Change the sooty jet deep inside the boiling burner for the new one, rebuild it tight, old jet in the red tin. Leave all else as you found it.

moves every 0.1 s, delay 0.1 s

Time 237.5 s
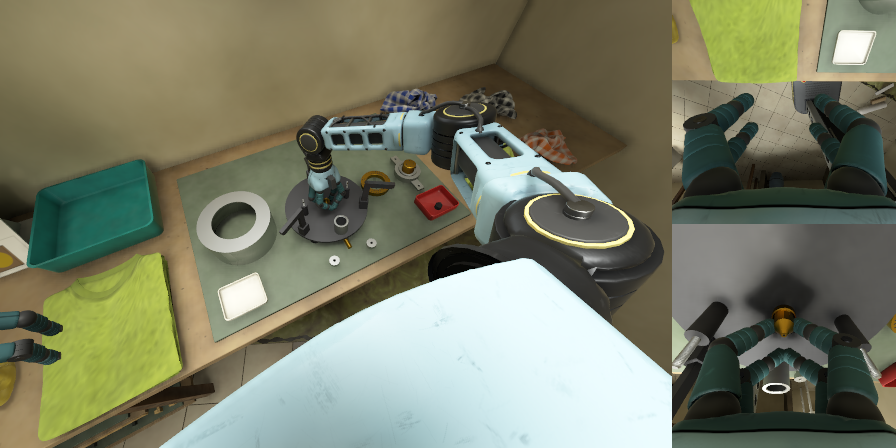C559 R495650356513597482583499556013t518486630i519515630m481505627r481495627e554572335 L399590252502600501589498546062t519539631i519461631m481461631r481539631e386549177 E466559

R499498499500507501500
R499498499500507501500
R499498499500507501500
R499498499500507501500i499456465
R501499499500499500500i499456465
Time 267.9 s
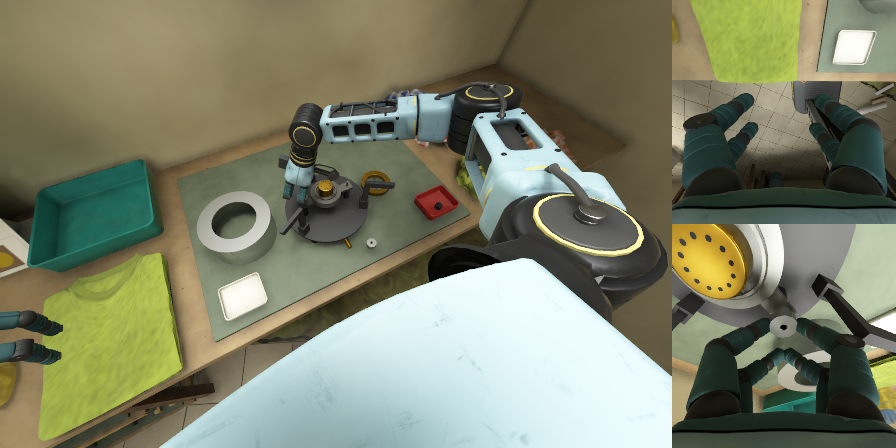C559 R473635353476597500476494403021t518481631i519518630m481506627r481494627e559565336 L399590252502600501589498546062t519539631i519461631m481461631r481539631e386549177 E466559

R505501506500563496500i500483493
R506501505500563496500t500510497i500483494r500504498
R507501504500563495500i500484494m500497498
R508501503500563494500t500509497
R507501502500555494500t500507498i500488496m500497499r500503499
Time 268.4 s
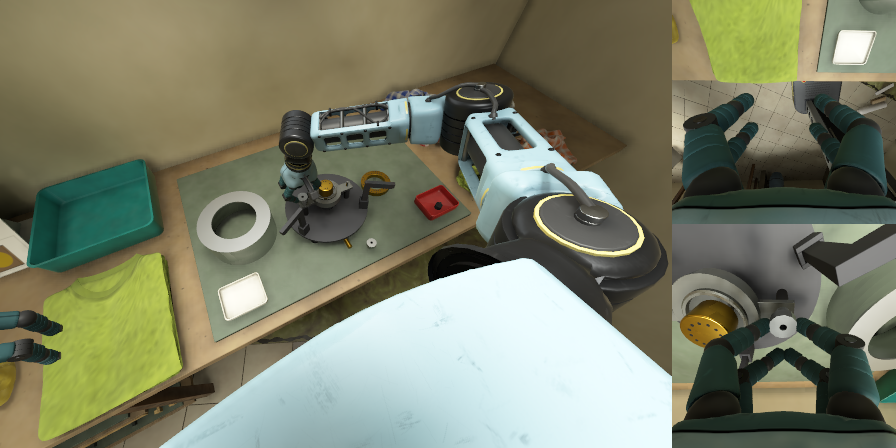C559 R475635356490598517409498459021t518480631i519518630m481507627r481494627e556565337 L399590252502600501589498546062t519539631i519461631m481461631r481539631e386549177 E466559

R503500500500518497500t500502500i500496499m500499500r500501500e490500501
R498500498499476500500t500499500i500501500m500501500r500499500
R495500496498443503500t500497500i500504500m500503500r500497500
R494499495498429504500t500496499i500505500m500504500r500495500
R495499494498425505500
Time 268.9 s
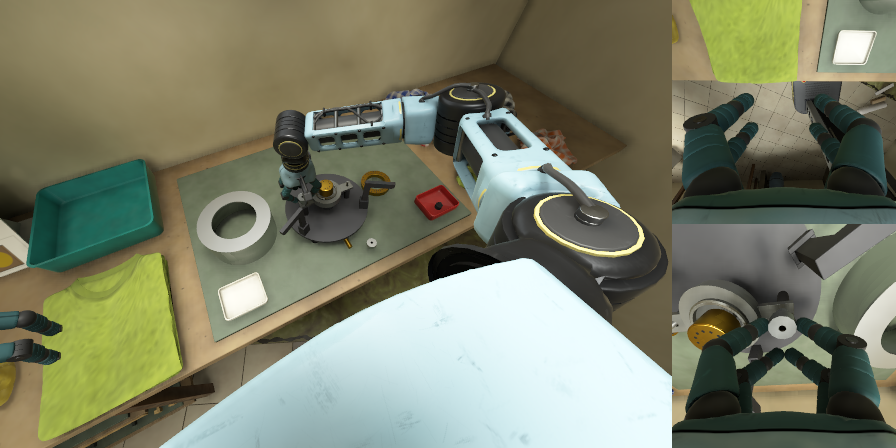C559 R475635355492599515412500453028t518477631i519521631m481509627r481492628e553565337 L399590252502600501589498546062t519539631i519461631m481461631r481539631e386549177 E466559

R495499493498424506500t500499500m500504501r500496501e511496499
R497499491498424506500t500501500m500509502r500491502
R499498491498424506500m500510503r500490503
R501498490498424505500t500501500m500509502r500491502
R502499491498428505500t500504501i500496501m500500502r500500502
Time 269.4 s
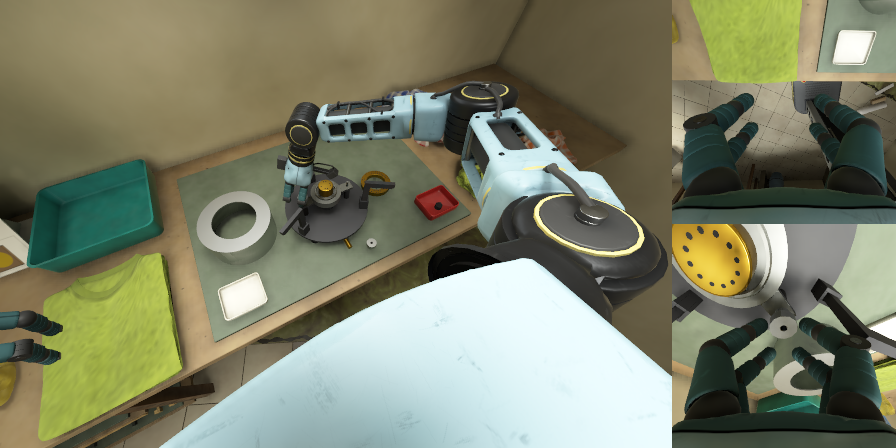C559 R473635352479597493501493400031t518476631i519523631m481518630r481481630e557565336 L399590252502600501589498546062t519539631i519461631m481461631r481539631e386549177 E466559

R502499493499448504500
Rt500505500i500496500
Rt500504499i500495499m500496499r500505499
Rt500511495i500482493m500485493r500516493
Rt500518492i500472487m500476487r500525487
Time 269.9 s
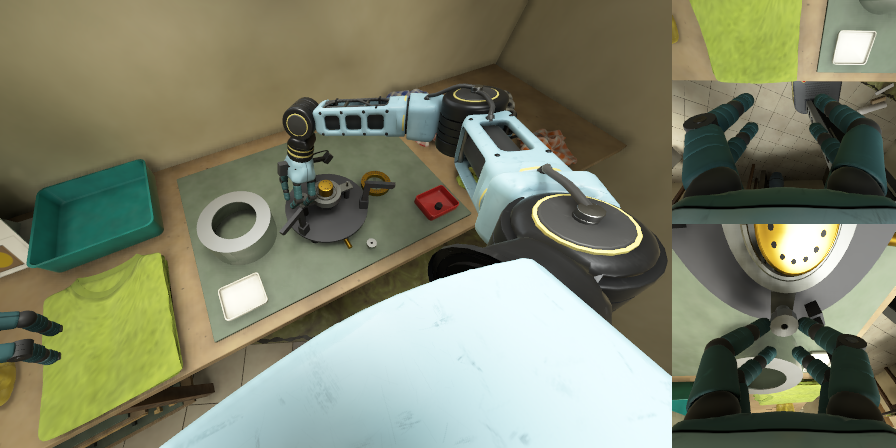C559 R474635350482596480555493417025t518480631i519521631m481516631r481484631e555566336 L399590252502600501589498546062t519539631i519461631m481461631r481539631e386549177 E466559

R502500500500504500500m500480490r500520489
R501499503501524498500t500517494m500487494r500513494e505496500
R501499506502548497500i500474489m500488495r500512495
R501499508502566496500
R502500509502574496500t501515495i500476490m500489495r500511495e506496500
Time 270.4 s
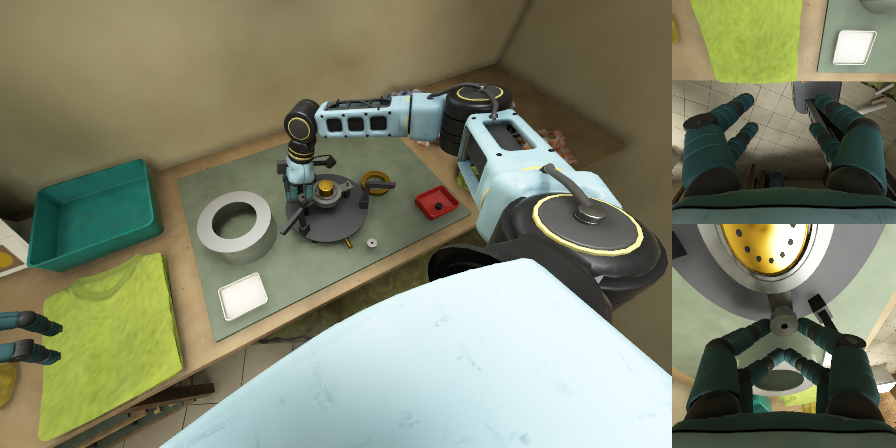C559 R473635351479597488526493404022t518481630i519519631m481506627r481495627e556566336 L399590252502600501589497546062t519539631i519461631m481461631r481539631e386549177 E466559

R504500509502576495500t501514495i500478491m500491496r500509495e499496501
R506500508502576495500t501513496i500480493m500493497r500507497e496498501
R508499506502577495500t501512496i500482493m500495497r500505497e491501501
R509499505502577496500t501511497i500484494m500496498r500504498e487503501
R510499503502577495500t500510497i500485495m500497499r500502499e482503501
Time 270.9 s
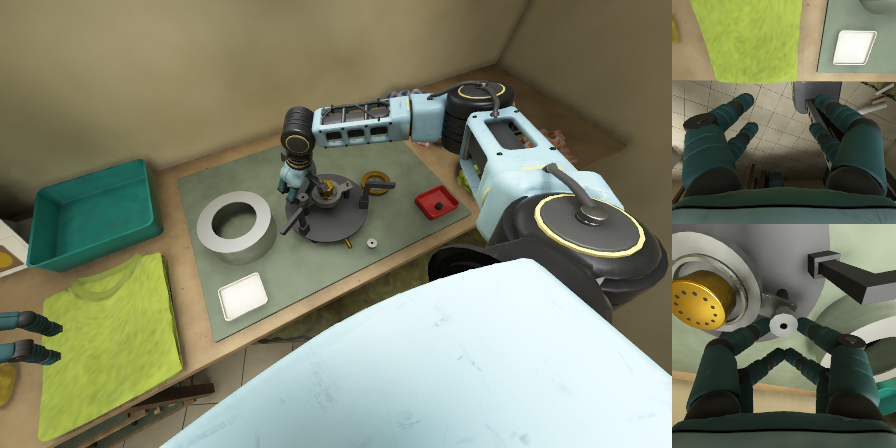C559 R474635355486598511427498432022t518481631i519519631m481506627r481494627e557565336 L399590252502600501589498546062t519539631i519461631m481461631r481539631e386549177 E466559

R510499501502569496500t500507498i500489497m500498499r500502499e481503501
R505499498501528498500t500503499i500496499m500499500r500501500
R499499497500481501500t500499500i500501500m500501500r500499500
R495499495499445503500t500497500i500503500m500503500r500497500
R494499494499430504500t500496500i500505500m500505500r500495500
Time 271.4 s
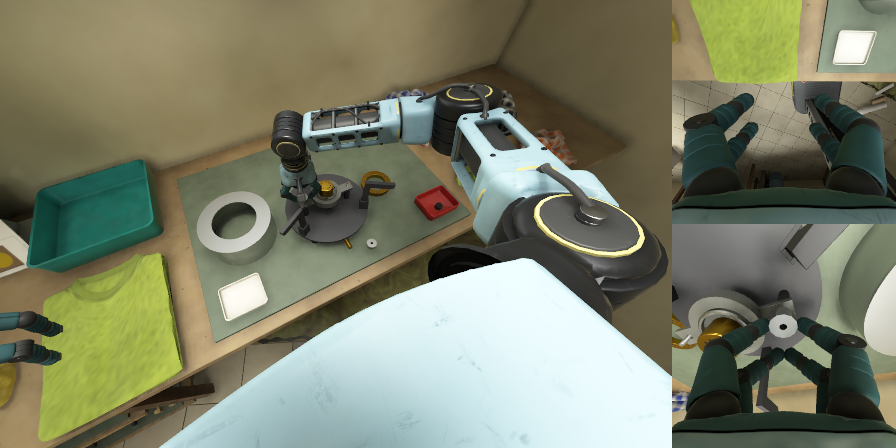C559 R476636356496599516404500471026t518479631i519521631m481508628r481493628e553565337 L399590252502600501589498546062t519539631i519461631m481461631r481539631e386549177 E466559

R494499494499426505500i500504500r500496500e514496499
R495500493498424505500t501500500i500501500m500509502r500490502e510497499
R497499492498424505500m500510503r500489503e504498500
R499499491498424505500t500501500m500510503r500490503e499501500
R501498490498424506500e493502501
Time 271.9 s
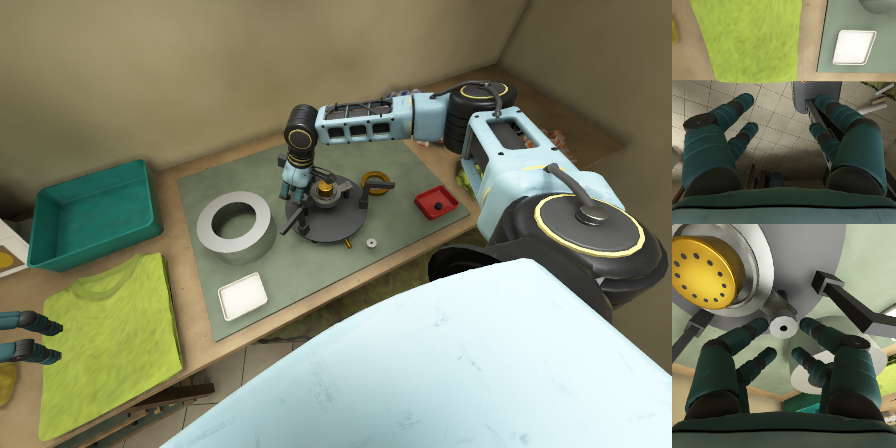C559 R473636353480598499479494402031t519476631i519524631m481518630r481482630e557564336 L399590252502600501589498546062t519539631i519461631m481461631r481539631e386549177 E466559

R502499490498428506500t500506500i500495500m500498501r500502501
R502499493498448504500r500504500
Ri500495500
R501499498500490501500t500504498i500494498m500495498r500506498
Rt500511495i500482493m500484493r500516493
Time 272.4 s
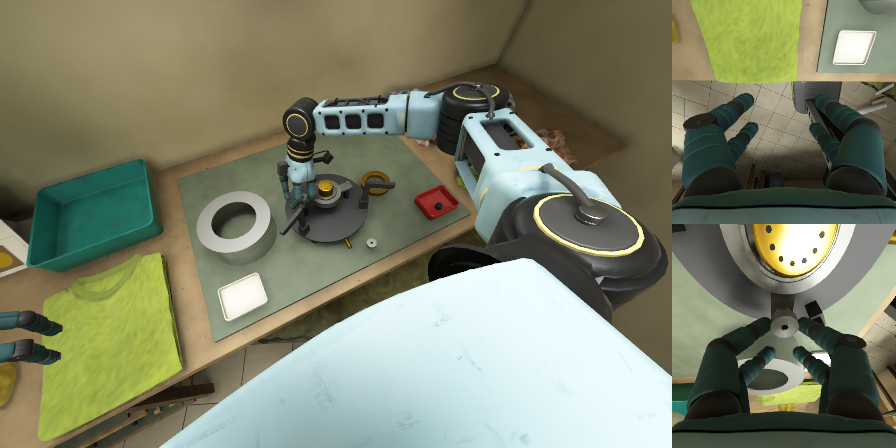C559 R474635350482596480554493416024t519481632i519521631m481518631r481482631e555565336 L399590252502600501589498546062t519539631i519461631m481461631r481539631e386549177 E466559

Rt500517493i500474488m500477489r500523489
R501499500500504500500t500515494i500477490m500483492r500517492
R500499502501524498500t500516494i500476490r500511495
R500499505502547497500t500515495i500478491m500491496r500509496
R500499507502565496500t500514495m500492497r500508496
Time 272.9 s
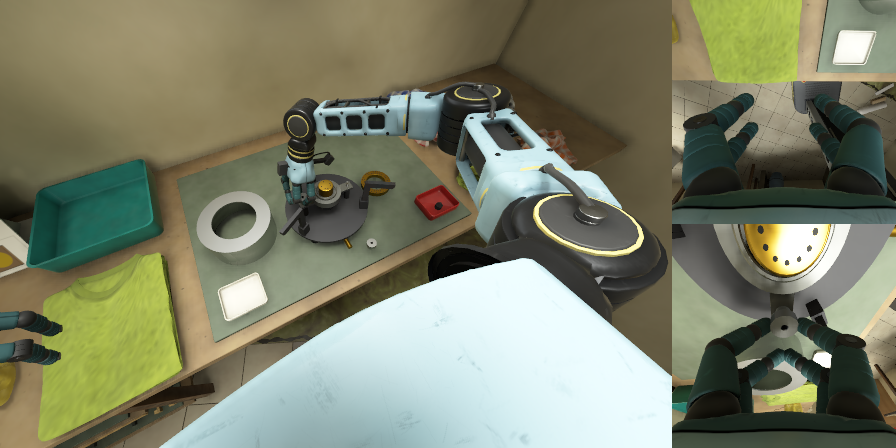C559 R473635350481597483543493410021t519482630i519519631m481506626r481495626e555565336 L399590252502600501589498546062t519539631i519461631m481461631r481539631e386549177 E466559

R501499508502573496500i500480492m500493497r500507497e506495500
R503500508502576495500t500513496i500481493m500494498r500506498e500495501
R505499508502576495500t500512496i500483493m500496498r500505498e493495502
R507499506502576495500t500511496i500484494r500504498
R508499505502576496500t500510497i500486495m500498499r500502499
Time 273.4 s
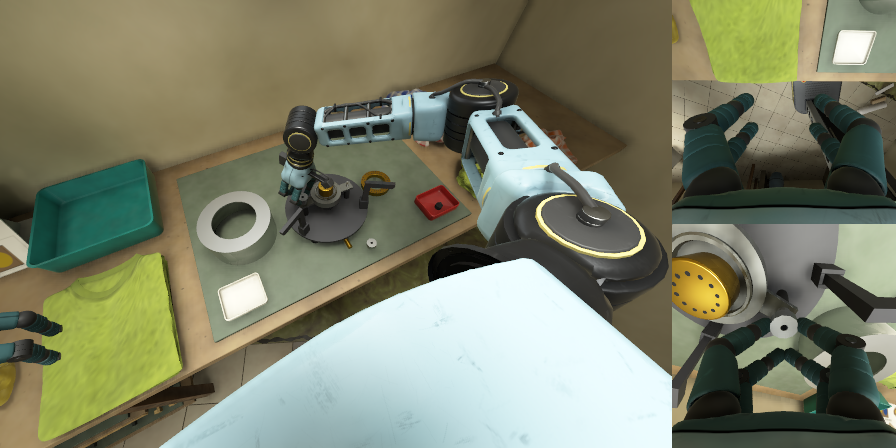C559 R474636354483598507443496418021t519481631i519519631m481507627r481494627e557564336 L399590252502600501589498546062t519539631i519461631m481461631r481539631e386549177 E466559

R509499503502576496500t500509497i500487496m500499500r500501500
R509499502502568496500t500507498i500491497m500499500r500501500
R504499500501528498500t500502499i500497499m500499500r500501500
R498499498500481501500t500499500i500501500m500501500r500499500e503499500
R494499496499445503500t500497500i500503500m500503500r500497500
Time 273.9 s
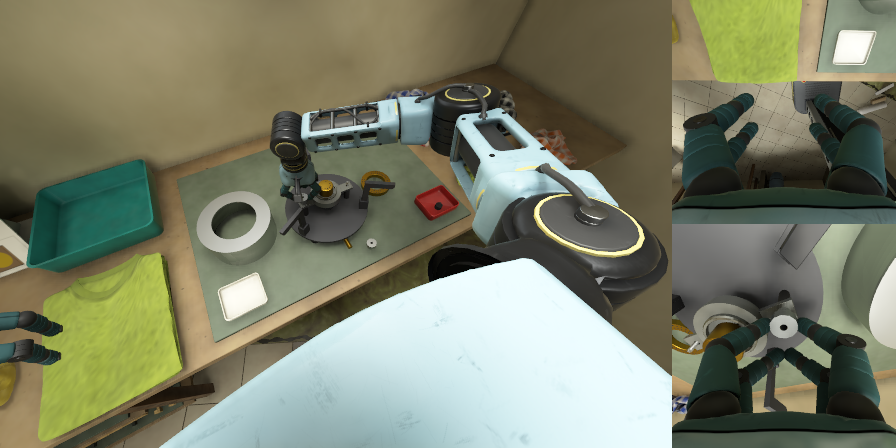C559 R477636356499598517401501486023t518480631i519520631m481507628r481493628e552566337 L399590252502600501589498546062t519539631i519461631m481461631r481539631e386549177 E466559

R493499495498430504500t500496500i500505500m500505500r500495500
R495499494498425505500e513497499
R495499493498424505500i500502500e510497499
R497499492498424506500t500500499i500499500m500507502r500492502e504498500
R499499491498424505500t500501500i500499501m500509503r500490503e499501500
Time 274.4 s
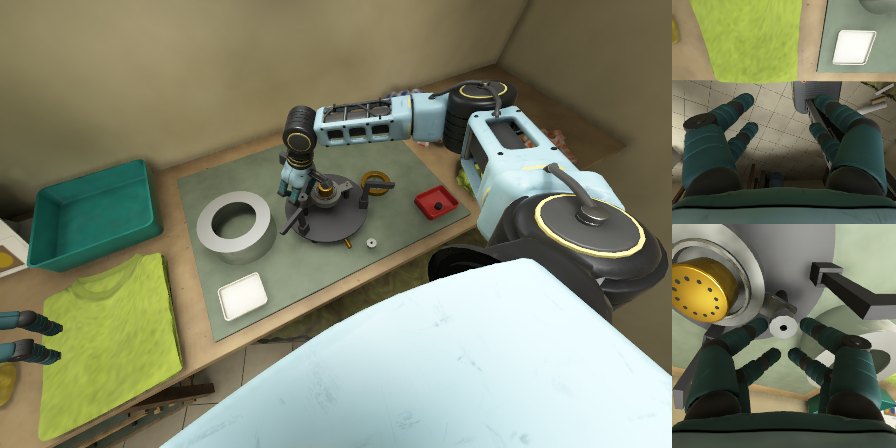C559 R473636354481598503459495409032t518476631i519524631m481512628r481488628e557564336 L399590252502600501589498546062t519539631i519461631m481461631r481539631e386549177 E466559

R501499490498424506500m500509502r500490502e495503500
R502499490498428505500m500507501r500493501e488502501
R502499493499448504500m500504501r500496501e489501501
Rt500499500i500501500e494502500
R502499498500490501500
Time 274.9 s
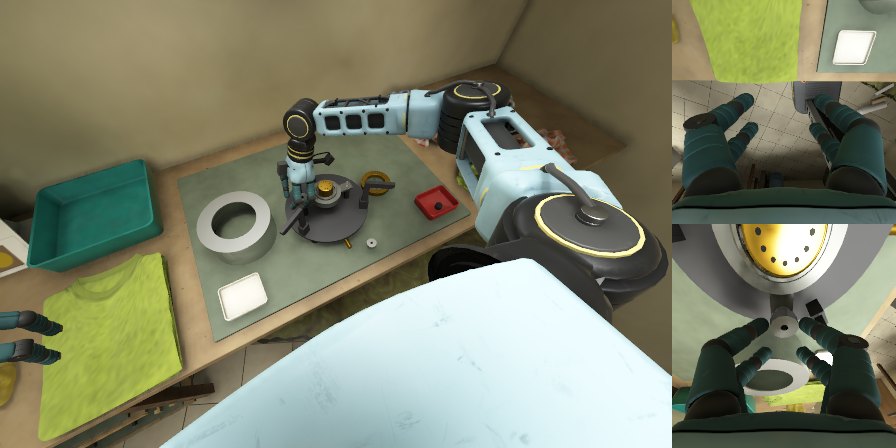C559 R474635350482597481551493414030t518477631i519523632m481523630r481477631e555565337 L399590252502600501589498546062t519539631i519461631m481461631r481539631e386549177 E466559

hold
hold
hold
Rt500505500i500494499m500495500r500505500
hold
Rt500505500i500494500r500505500
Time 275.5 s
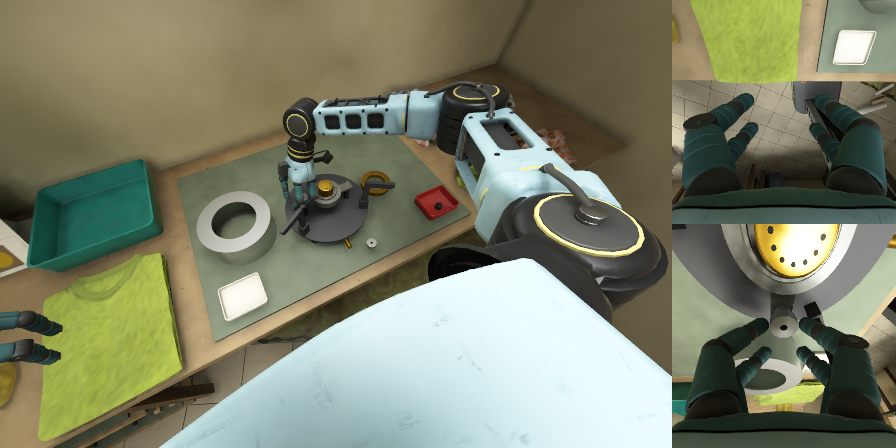C559 R474635350483596480555493417028t518478631i519522631m481521631r481479631e554565337 L399590252502600501589498546062t519539631i519461631m481461631r481539631e386549177 E466559

Rt500504498i500494498m500495498r500505498
Rt500512496i500482493m500484494r500516494
Rt500519492i500471486m500474488r500525488
R500499501501513500500t500521491i500469484m500476487r500524487
R499499504501536498500t500522491i500468484m500484491r500517491
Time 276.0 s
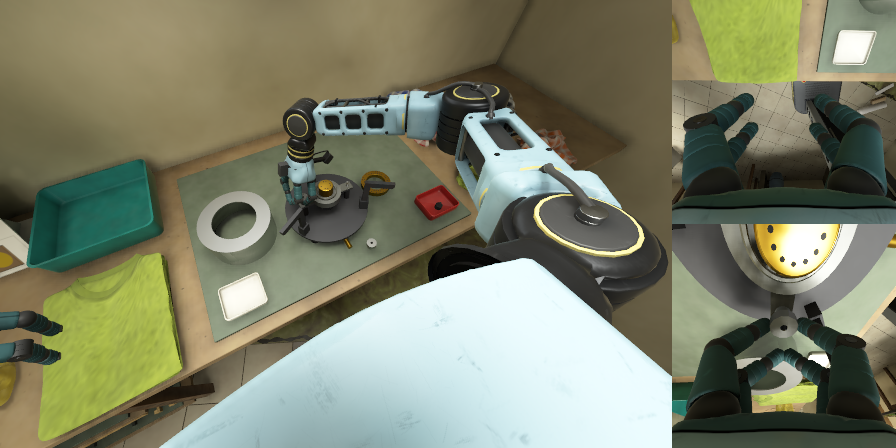C559 R474635350482597481554493416022t518481630i519519631m481505626r481494626e555565337 L399590252502600501589498546062t519539631i519461631m481461631r481539631e386549177 E466559

R499499506502558496500t500520492i500470486m500486493r500514493
R500499508502570496500t500519493m500487494e507495500
R502499508502575496500t500518493i500472487m500488494r500512494e502494501
R504499508502576496500t500517494i500473489m500489495r500511495
R505499507502576496500t500516494i500475489m500491495r500509495
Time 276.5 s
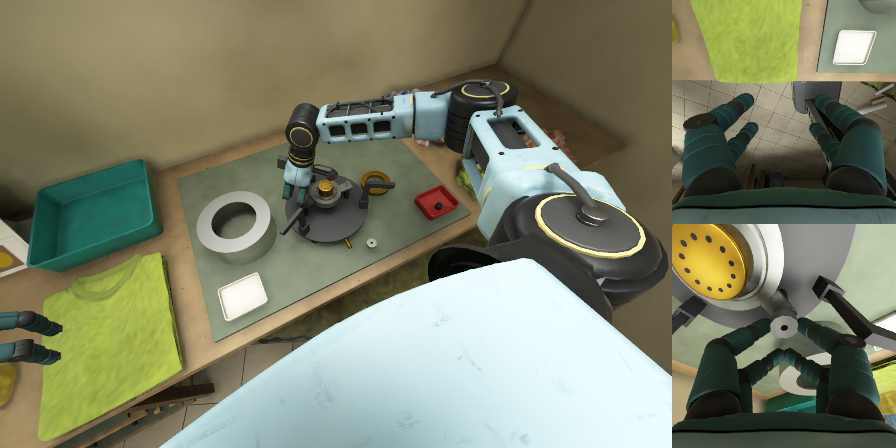C559 R473636353479598501473495404022t518481630i519519631m481505626r481494626e558564336 L399590252502600501589498546062t519539631i519461631m481461631r481539631e386549177 E466559

R507499506502576495500t500515495i500476490m500492496r500508496
R508499505502576495500t500514495i500478491m500494497r500506497
R509499503502576495500t500513496i500480493m500495498r500505498e480504501
Rt500507498i500489497m500497499r500503499e485501501
R501499499500504500500t500501500i500501500m500499500r500501500
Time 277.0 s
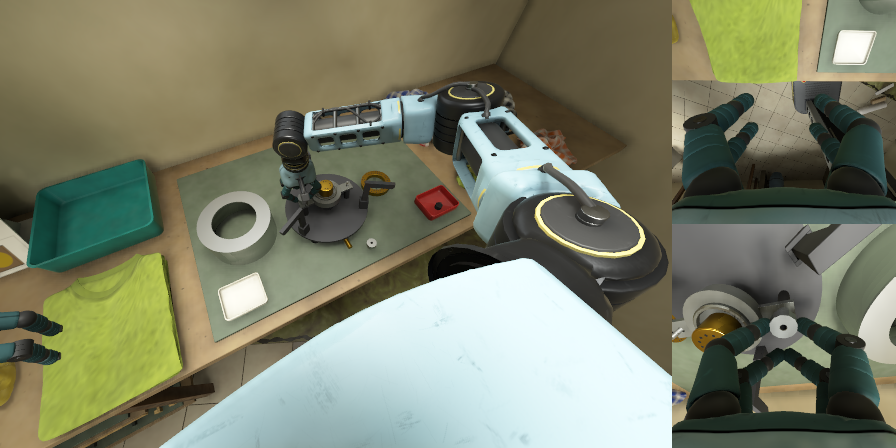C559 R476636356498599517402501479023t518480631i519519631m481506627r481494627e553565337 L399590252502600501589498546062t519539631i519461631m481461631r481539631e386549177 E466559

R496499497499460503500t500498500i500502500m500502500r500498500
R494499496498435504500t500497499i500504500m500504500r500496500
R494499494498427505500t500497499i500504500m500504500r500496500
R495500493499425505500i500502500m500508501r500492501e511497499
R496500492499424506500t500500501i500501500m500510502r500490502e506497500
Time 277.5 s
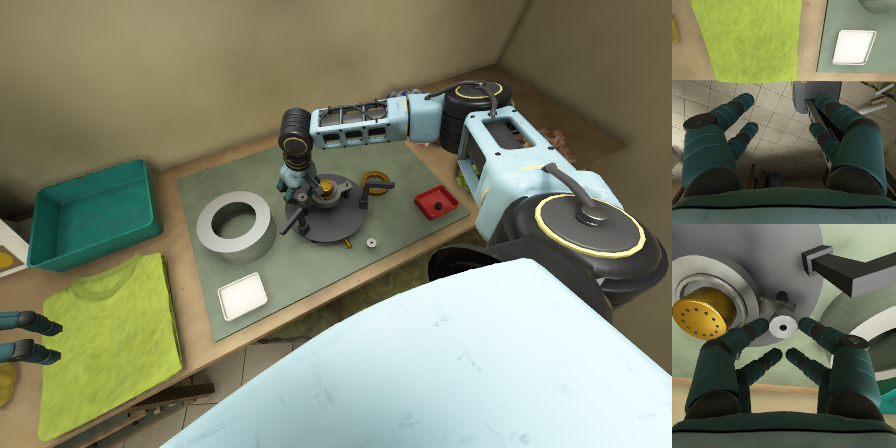C559 R474636355485598510431497427031t518476631i519523631m481510627r481490627e555564337 L399590252502600501588498546062t519539631i519461631m481461631r481539631e386549177 E466559

R498499491498424506500m500510503r500490503
R500498491498424505500m500508502r500492502
R502498491498424505500m500506502r500495502
R502499492499437505500t500506499i500495500m500498501r500502501
R502499494499460504500m500497501
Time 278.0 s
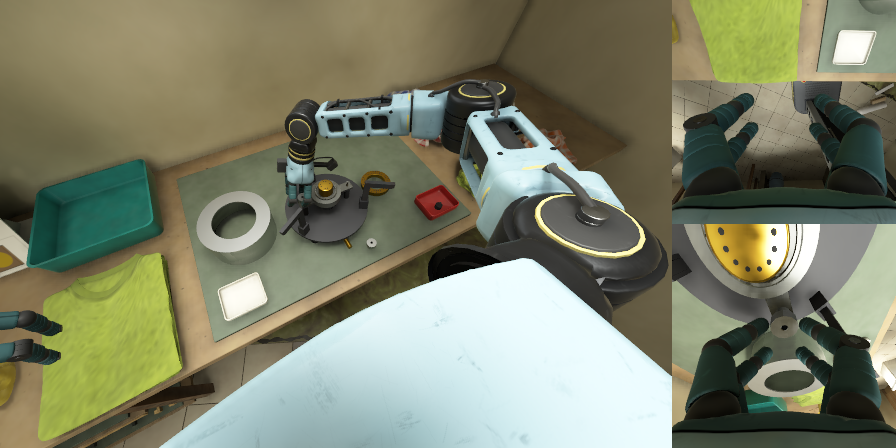C559 R473635351480597486533493406030t518477632i519523631m481522631r481478631e556564337 L399590252502600501589498546062t519539631i519461631m481461631r481539631e386549177 E466559

Rt500505500i500495500m500496500r500504500
Rt500504499i500494498m500495499r500505499
Rt500512496i500482493m500484494r500516494
R501500499t500519491i500472486m500475487r500525487
R500500501500513499500t500517492i500474488m500481490r500519490
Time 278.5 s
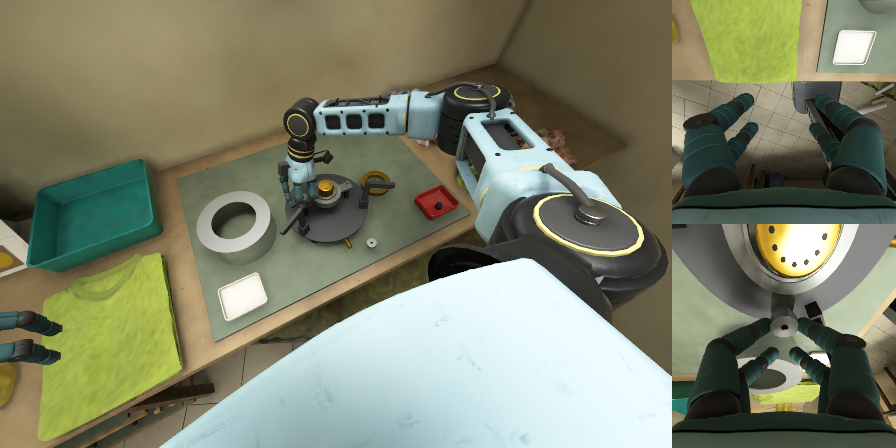C559 R474635350482596480555494417022t518481631i519519631m481510628r481490628e555565336 L399590252502600501589498546062t519539631i519461631m481461631r481539631e386549177 E466559

R499500503501536497500t500514494i500478490m500492496r500508496e505495500
R499499506502558496500t500513496i500479492m500495498r500505498
R500499508502570495500
R502499508502575496500t500513495m500494497r500506497
R504500508502576496500i500480492r500505497
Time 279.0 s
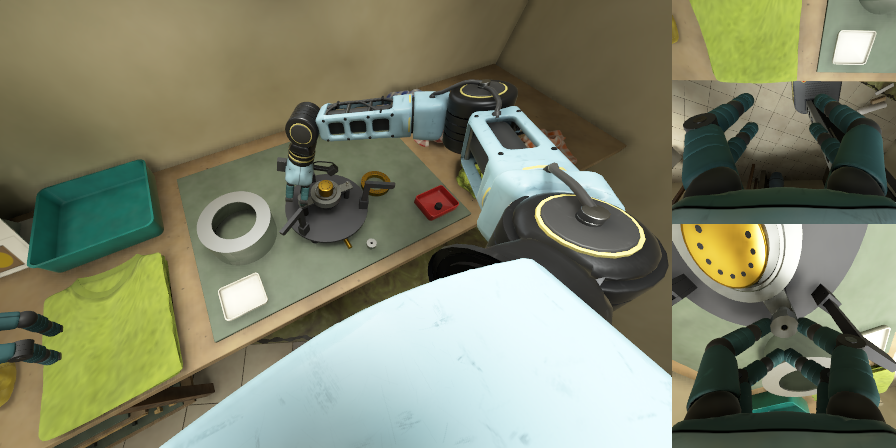C559 R473636352479598495494494400021t518482631i519519631m481506626r481494626e557564336 L399590252502600501589498546062t519539631i519461631m481461631r481539631e386549177 E466559

R505500507502576496500t500512496i500482493m500496498r500504498e491497502
R507499506502576495500
R508499504502576495500i500483493r500503498
R509499503502576495500t501511496m500497499r500503499
Rt500506498i500491497m500498499r500502499
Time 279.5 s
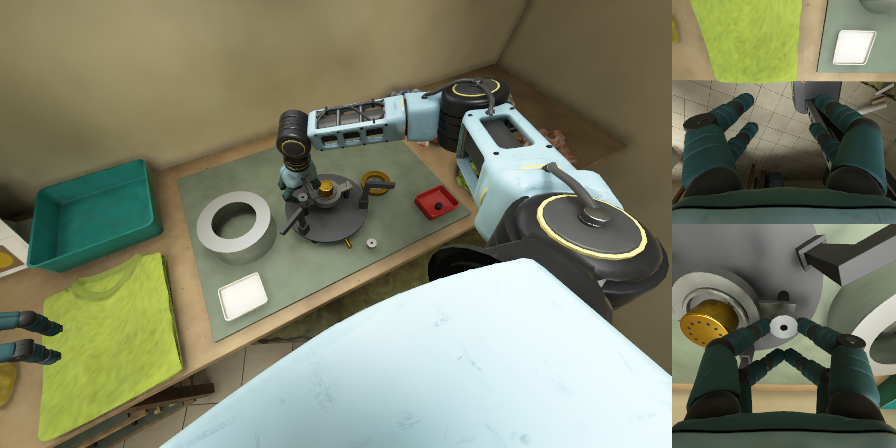C559 R476636356493599516409500459021t518481631i519519630m481506626r481494626e554564337 L399590252502600501589498546062t519539631i519461631m481461631r481539631e386549177 E466559

R501499499501504500500t500501500i500501500m500500499r500501500
R496499497499460503500t500498500i500503500m500502500r500498500
R494499496498435504500t500497499i500505500m500504500r500496500e516496499
R494499495498427505500t500497499r500496500e516495499
R494499493498425505500e512496499
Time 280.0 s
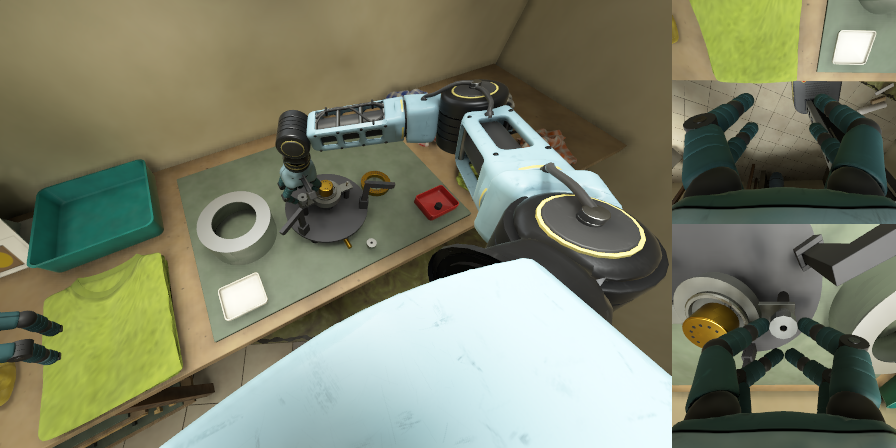C559 R475636355489599513417499444029t518477631i519522630m481509626r481491626e554565337 L399590252502600501589498546062t519539631i519461631m481461631r481539631e386549177 E466559

R496499492498424506500i500500501m500508502r500492502e508500499
R497499491498424506500m500510504r500490504e501500500
R500499491498424506500t500500501m500510504r500490504
R502499491499424506500i500501500m500507503r500493503
R503499492499437505500t500504501i500495500m500498502r500502502
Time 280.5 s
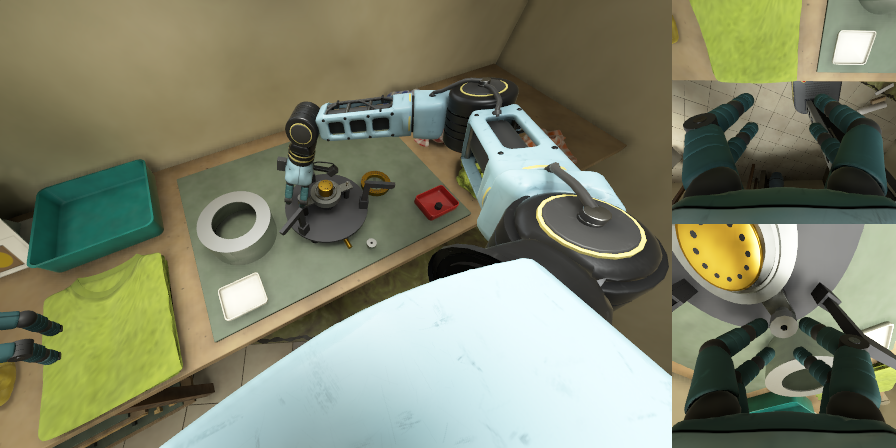C559 R473636352479597491512493401031t518476631i519523631m481520630r481480630e557564337 L399590252502600501589498546062t519539631i519461631m481461631r481539631e386549177 E466559

R502499494499460503500t500505500
Rt500506500i500495500m500496500r500504500
Rt500505498i500493497m500494497r500506497
Rt500512495i500482492m500484492r500516492
Rt500516493i500474488m500478489r500522489
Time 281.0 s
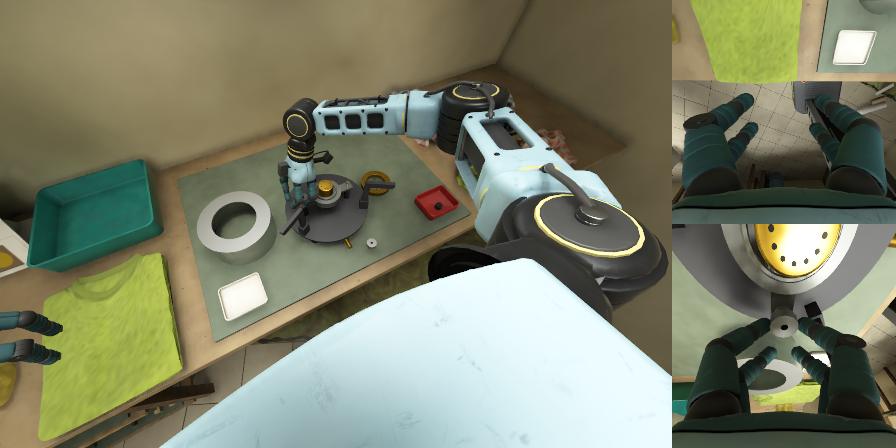C559 R474635350482596480555493417024t518480631i519521631m481515630r481485630e554565337 L399590252502600501589498546062t519539631i519461631m481461631r481539631e386549177 E466559

R501499501501513499500i500475489
R500499504501536498500m500489495r500511495
R500499507502558496500e508495500
R501499508502571496500m500490495r500510495e508494500
R502499508502575495500e502493501
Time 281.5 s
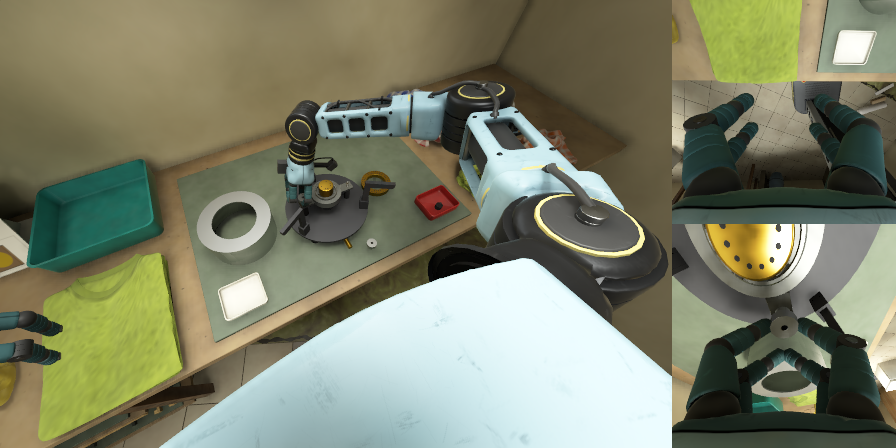C559 R473636351479597490516493401022t518481630i519520631m481506626r481494626e556565336 L399590252502600501589498546062t519539631i519461631m481461631r481539631e386549177 E466559

R504499508502576496500t501514494i500477490m500491495r500509495
R506499507502576495500
R507499506502576495500
R509499504502576495500
R510498502503576495500i500476490m500490495r500510495
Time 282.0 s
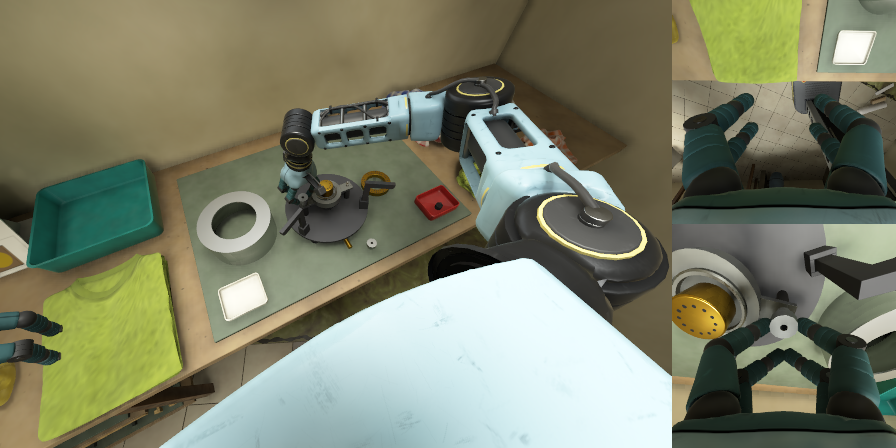C559 R475636355488599512420498441022t519481630i519519630m481506626r481494626e556563337 L399590252502600501589498546062t519539631i519461631m481461631r481539631e386549177 E466559

Rt500508498i500488496m500495498r500505498
R502498499501504499500t500501500i500501500m500501500r500499500e496497501
R496498497499460502500t500498500i500503500m500502500r500498500
R494499495498435504500t500497499i500504500m500504500r500496500
R494499494498427505500
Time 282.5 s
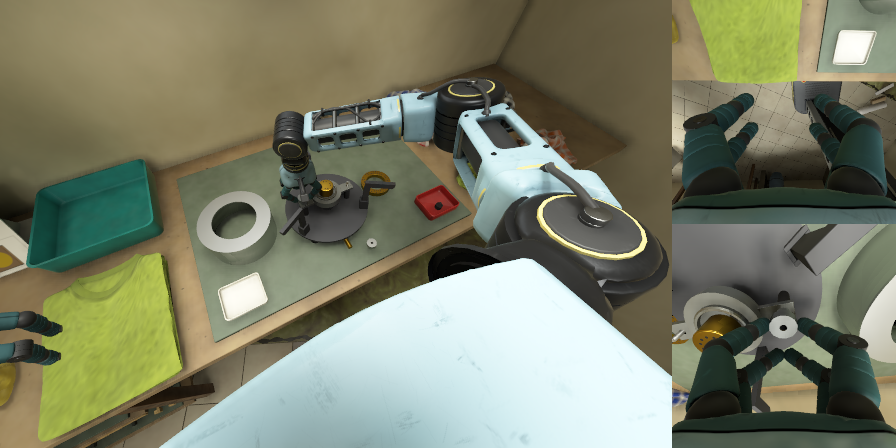C559 R476636356494599516407500462026t519479631i519521630m481508627r481492627e553564337 L399590252502600501589498546062t519539631i519461631m481461631r481539631e386549177 E466559

R494500493498425505500t500498500i500501500m500504500r500496500
R496499492498424505500t500500501m500508502r500492502e507499499
R498499491499424505500m500509503r500491503e501499500
R500499491498424506500i500500501m500509503r500491503e498500500
R502499491498424506500t500499500m500507502r500493502e490503501
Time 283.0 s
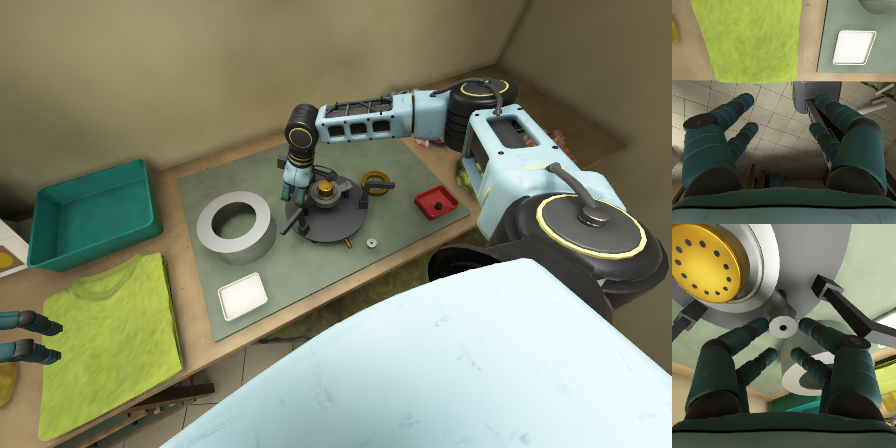C559 R473636352479598496490494401030t519477631i519523630m481517629r481483629e557564337 L399590252502600501589498546062t519539631i519461631m481461631r481539631e386549177 E466559

R502499492498437505500t500499500i500501500
R502498495499460503500i500501500m500503501r500496501
R501499497m500502501
Rm500502501
hold
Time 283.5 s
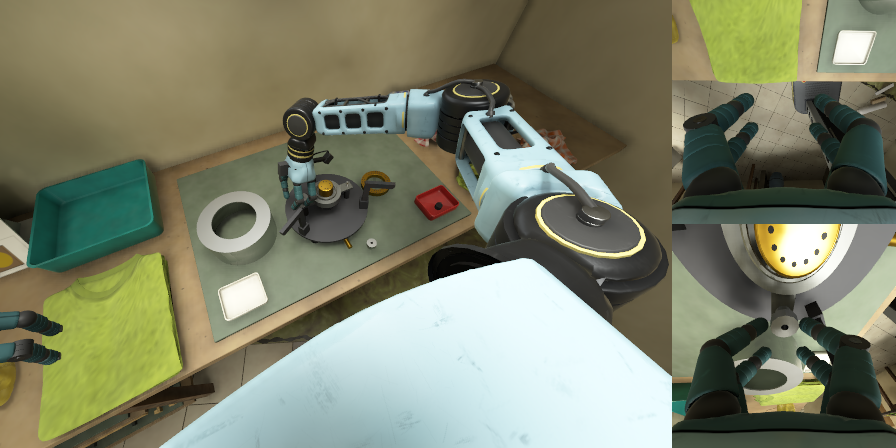C559 R474635350482596480555493417031t519476631i519524631m481523631r481477631e554564337 L399590252502600501589498546062t519539631i519461631m481461631r481539631e386549177 E466559

hold
Rt500505500i500495500m500495500r500504500
hold
Rt500505500i500495500m500495500
Rt500499500i500501500m500497500r500504500
Rt500508497i500488496m500489496r500510497
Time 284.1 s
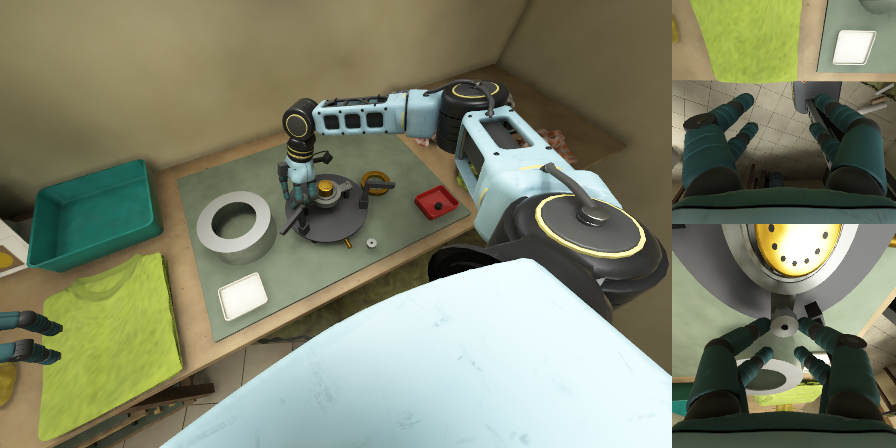C559 R474635350483596480555493417025t519480631i519521631m481519631r481480631e554564337 L399590252502600501589498546062t519539631i519461631m481461631r481539631e386549177 E466559

Rt500516494i500476490m500479490r500521491
R501499500500504500500t500521491i500468484m500472485r500527486
R500499502501524499500m500480489r500520489
R500499505502547497500t500520492i500470486m500486493r500514493
R500499507502565496500t500518493i500472487m500488494r500513494
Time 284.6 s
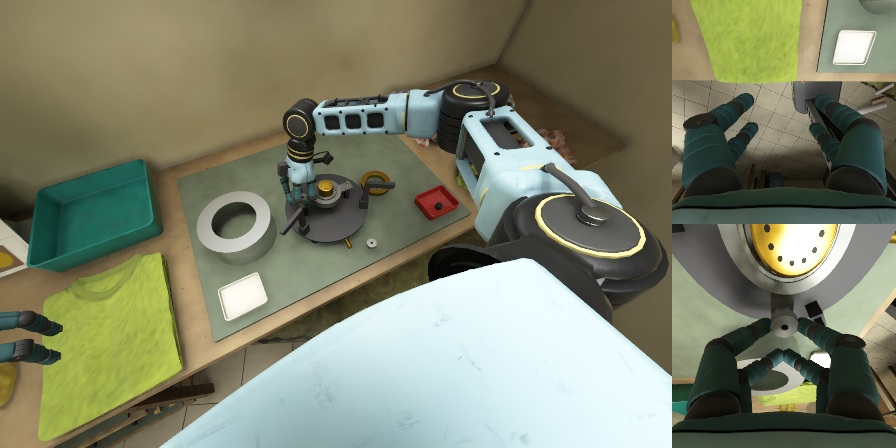C559 R473636350482597482549493413021t519482630i519519631m481504625r481494626e555564337 L399590252502600501589498546062t519539631i519461631m481461631r481539631e386549177 E466559

R501499508502573496500t500517494i500473488m500489495r500511495e506495500
R503499508502576496500i500475489m500490495r500510495e500495501
R505499508502576496500t500516495i500476490m500491496r500509496e493495502
R507499507502576495500t500515495i500478491m500493497r500507497
R508499505502576495500t500514495i500480492m500494497r500506497
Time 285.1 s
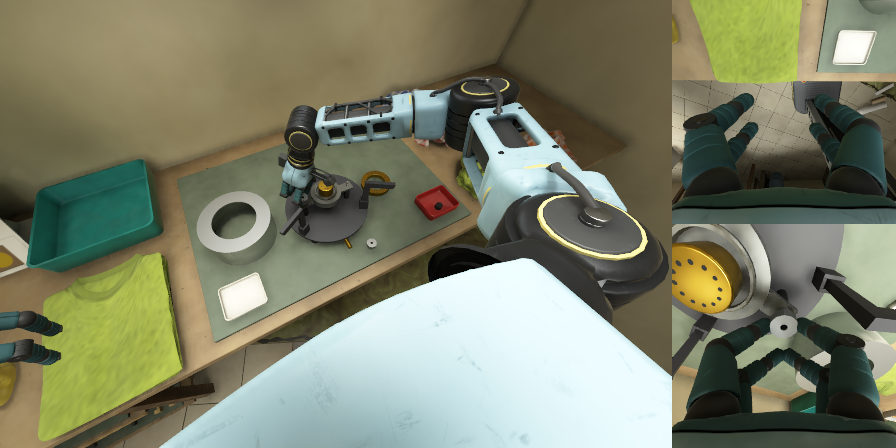C559 R474636354481598505452496412021t518481631i519519631m481505626r481493627e557563337 L399590252502600501589498546062t519539631i519461631m481461631r481539631e386549177 E466559

R509499503502576495500t500512496i500482493m500497498r500504498
R509499502502569496500t500509497i500488496m500498499r500502499
R504499500501528499500t500503499i500496499m500499500r500501500
R498499498500481501500t500499500i500501500m500501500r500499500e504498500
R494499496499445503500t500497500i500503500m500503500r500497500
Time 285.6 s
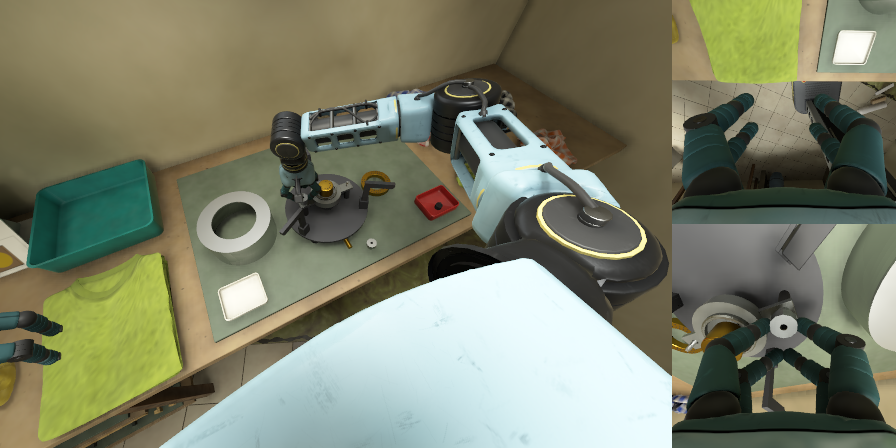C559 R477636356500598518401502488022t518480631i519519631m481506627r481493627e551564337 L399590252502600501589498546062t519539631i519461631m481461631r481539631e386549177 E466559

R494499495498429504500t500496500i500505500m500505500r500495500
R494499494498425505500t500496499i500505500m500512502r500490502
R495500493498424506500t500498500i500503500m500513503r500489503e510498499
R497499492498424506500t500501500i500501500m500511503r500490503
R499499491498424506500t500501500i500499500m500507502r500493502
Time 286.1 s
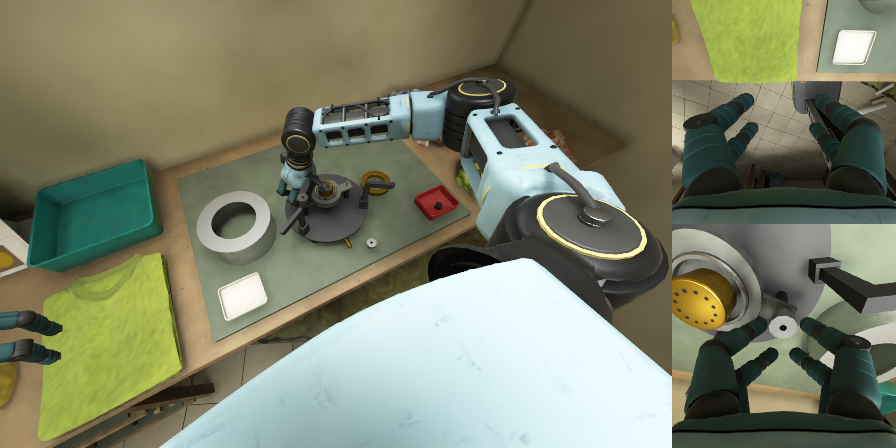C559 R474636354482598506449496414034t518475631i519525631m481516629r481484629e556563337 L399590252502600501589498546062t519539631i519461631m481461631r481539631e386549177 E466559

R501499490498424505500
R502499491499428505500t500505500i500495500m500497501r500504501
R502499493499448504500r500504500
Rt500505500i500495500r500505500
Rt500503499i500494499m500496499r500505499
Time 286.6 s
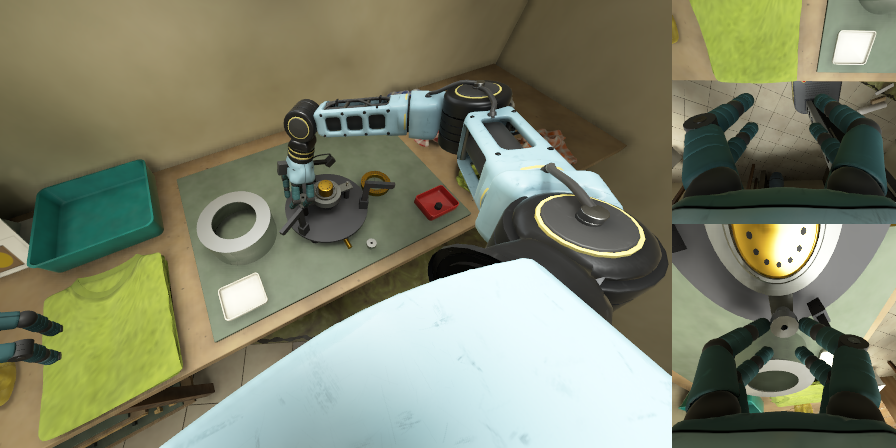C559 R473636350481597482547493412027t518479631i519522631m481520631r481480631e555565337 L399590252502600501589498546062t519539631i519461631m481461631r481539631e386549177 E466559

Rt500511496i500482494m500484494r500516494
Rt500518492i500472487m500474487r500526487
R501499500500504500500t500519492i500470485m500476487r500524487
R500499503501524499500t500520492i500470486m500485492r500516492e503495501
R500499505502548497500t501518493i500472487m500487493r500513493
